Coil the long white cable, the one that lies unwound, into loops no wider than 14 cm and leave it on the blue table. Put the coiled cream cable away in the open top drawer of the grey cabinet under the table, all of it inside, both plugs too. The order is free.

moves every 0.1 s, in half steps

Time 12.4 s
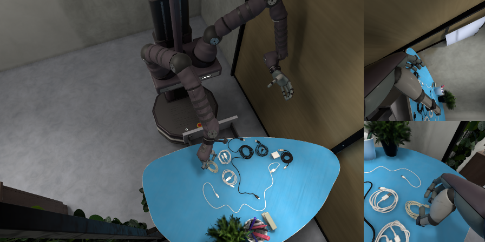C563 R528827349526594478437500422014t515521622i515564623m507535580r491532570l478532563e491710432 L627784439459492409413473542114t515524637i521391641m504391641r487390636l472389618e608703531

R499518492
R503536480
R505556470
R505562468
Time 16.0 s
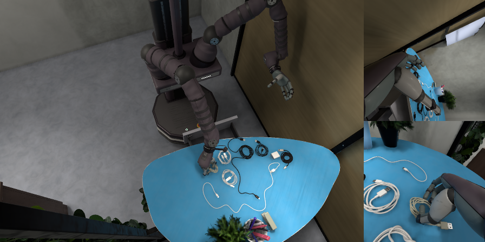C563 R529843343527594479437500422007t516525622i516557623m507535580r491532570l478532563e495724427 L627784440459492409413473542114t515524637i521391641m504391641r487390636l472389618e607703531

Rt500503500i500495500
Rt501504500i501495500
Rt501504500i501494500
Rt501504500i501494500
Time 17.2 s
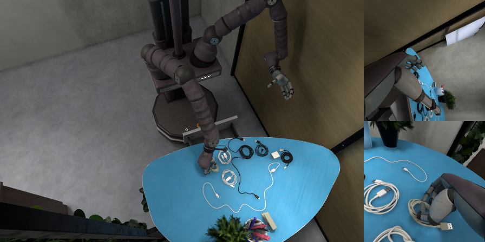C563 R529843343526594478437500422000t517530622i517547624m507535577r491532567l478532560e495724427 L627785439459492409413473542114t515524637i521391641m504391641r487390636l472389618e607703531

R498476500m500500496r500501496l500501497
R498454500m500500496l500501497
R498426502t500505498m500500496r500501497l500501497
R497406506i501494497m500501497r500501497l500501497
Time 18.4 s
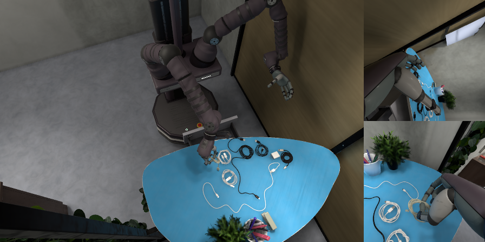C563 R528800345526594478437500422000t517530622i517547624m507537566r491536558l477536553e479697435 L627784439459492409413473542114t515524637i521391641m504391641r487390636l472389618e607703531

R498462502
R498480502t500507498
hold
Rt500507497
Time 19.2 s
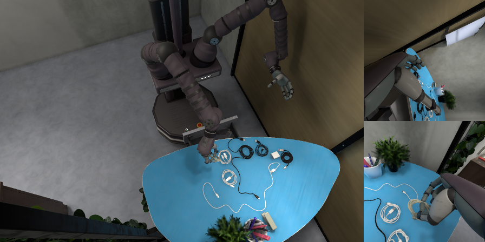C563 R528796345526594478437500422000t518531622i519547624m507538566r491537558l477536552e477695436 L627784439459492409413473542114t515524637i521391641m504391641r487390636l472389618e607703531

Ri501491495r500500499
hold
hold
Rt500509496
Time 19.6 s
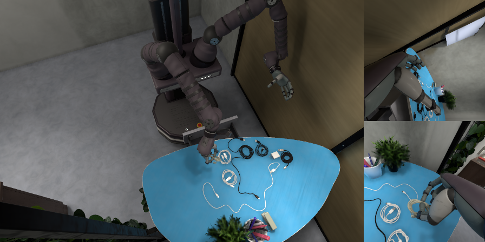C563 R528796345526594478437500422000t518531622i520546624m507538566r491537557l477536552e477695436 L627784439459492409413473542114t515524637i521391641m504391641r487390636l472389618e607703531

Ri500491494
hold
hold
Ri499490494
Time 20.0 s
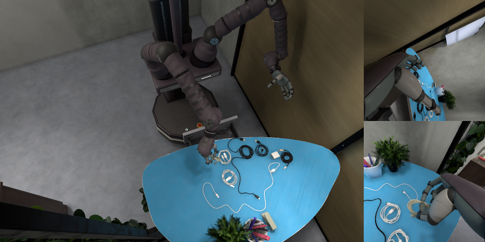C563 R528796345526594478437500422000t518531622i520546624m507538566r491537557l477536552e477695436 L627784439459492409413473542114t515524637i521391641m504391641r487390636l472389618e607703531

hold
hold
hold
Rt500510496
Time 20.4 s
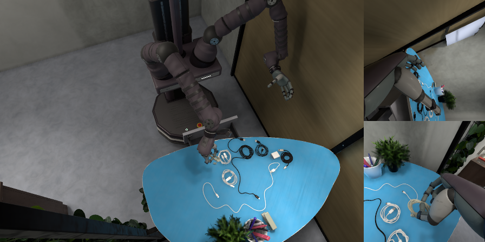C563 R528796345526594478437500422000t517530622i518546624m507538566r491537557l477536552e477695436 L627784439459492409413473542114t515524637i521391641m504391641r487390636l472389618e607703531

hold
hold
R495494519500504500500
R495490544502508500500
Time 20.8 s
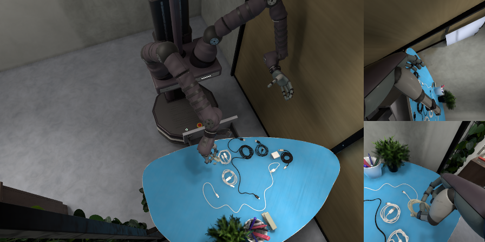C563 R528796346526594478437500423000t517531622i518546624m507538566r491537557l477536552e477695436 L627785439459492409413473542114t515524637i521391641m504391641r487390636l472389618e607703531

R495486578504512503500e507468542
R497486605506514503500e509462554
R504488626506516503500e512460563
R508492637506516503500e512462563
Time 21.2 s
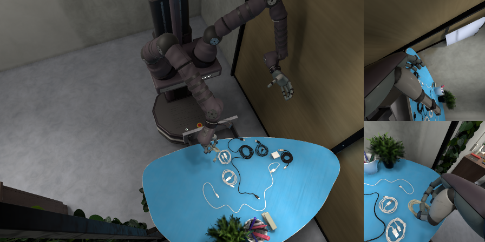C563 R528794360524595479431501427000t517531622i518546624m507538566r491537557l477536552e478689444 L627785440459492409413473542114t515524637i521391641m504391641r487390636l472389618e607703531

R511496642505516505500e514466563
R513498644505516505500e514470561
R514498646506516503500e514474561
R514502646504514503500
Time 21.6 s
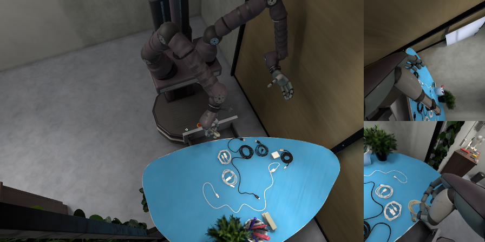C563 R531793383520596479425501434000t517531622i518546624m507538566r491537557l477536552e480683454 L627785439459492409413473542114t515524637i521391641m504391641r487390636l472389618e608703531

R513516640504514503500
R513538628502514502500
R509574591501514504500
R507606556501512504500e580548505
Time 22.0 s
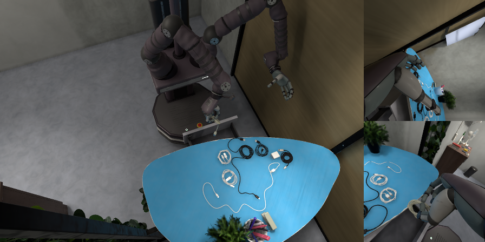C563 R533798403518596478420501440000t517531622i518546624m507538566r491537557l477536552e485683462 L627784440459492409413473542114t515524637i521391641m504391641r487390636l472389618e607703531

R504628525501510504500e591568491
R503638509502508502500e590578482
R500642502e587588478
R500644500502504500500e583594477
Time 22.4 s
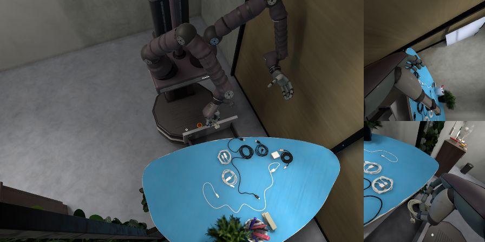C563 R534820406514596478417499444000t517531622i518546624m507538566r491537557l477536552e500694459 L627784439459492409413473541114t515524637i521391641m504391641r487390636l472389618e607703531

R500644500
R500642500500504498500
R500642500
R500642500e561616486
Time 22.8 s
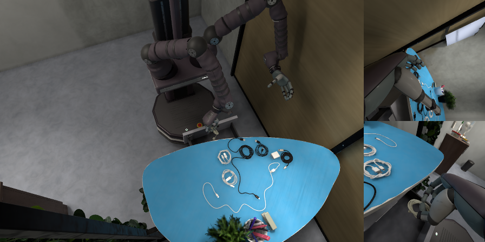C563 R534843406514597478416500446000t517531622i518546624m507538566r491537557l477536552e512711456 L627785439459492409413473541114t515524637i521391641m504391641r487390636l472389618e607703531

R500642500500502500500e557624487
R502642500e548624490
R506634503e540624490
R510626504e532622493
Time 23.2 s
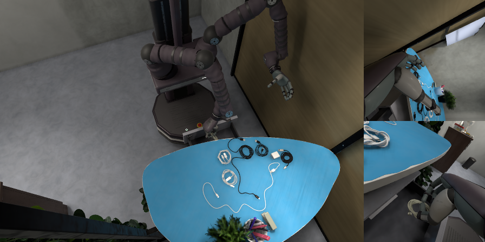C563 R535866406513597478416499446000t517531622i518546624m507538566r491537557l477536552e520731453 L627784439459492409413473541114t515524637i521391641m504391641r487390636l472389618e607703531

R515614507500498500500e523610498
R523602508e516602501
R529594511500496498500e513596506
R535592512501496496500e509596506 Le502502500
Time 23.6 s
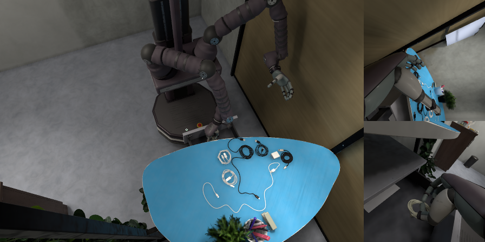C563 R539884406513597478416499446000t517531622i518546624m507538566r491537557l477536552e523748453 L627784439459492409413473541114t515524637i521391641m504391641r487390636l472389618e607703531

R537590512501494496500e505596509
R537590512501494494500
R537586512501494494500
R533580511501496492500
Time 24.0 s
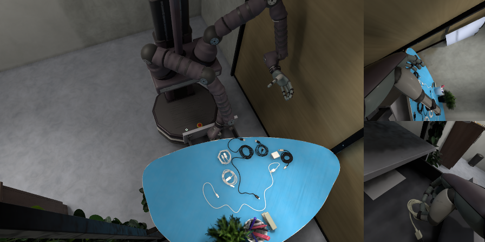C563 R545899408516596479418502443000t517531622i518546624m507538566r491537557l477536552e524764454 L627784439459492409413473542114t515524637i521391641m504391641r487390636l472389618e607703531

R529566511501496492500
R521550508
R512530504
R506514503t500509496i501491494
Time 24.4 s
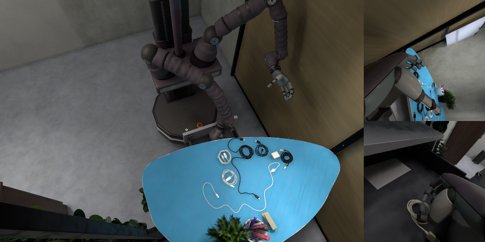C563 R549908409519596480419504442000t517531622i518546624m507538566r491537557l477536552e522774454 L627784439459492409413473542114t515524637i521391641m504391641r487390636l472389618e607703531

Rt500503498i500498496m500499503r500498503l500499502
Rt499493500i498512499m500497509r500496508l500498505
Rt499486500i498521499m499498511r500499509l501496508
Rt499486501i498521500r500499507l501497507
